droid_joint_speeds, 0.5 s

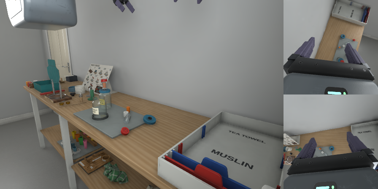R joints 31 132 -26 133 -25 17 -42, 432 -398 617, 68 23 -70, 11 -97 -21, 94. L joints 124 44 -99 97 -58 35 -100, 544 102 669, 20 -62 -76, -98 -18 -10, 94. Torso joints 749. Camera -228 -781 416, 69 67 -27, 70 -71 0

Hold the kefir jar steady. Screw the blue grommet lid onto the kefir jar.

[0.10, -0.11, -0.15, -0.01, -0.02, -0.05, -0.09, 0.00, -0.01, 0.00, 0.00, 0.01, 0.00, -0.01, 0.00, 0.00, 0.004]
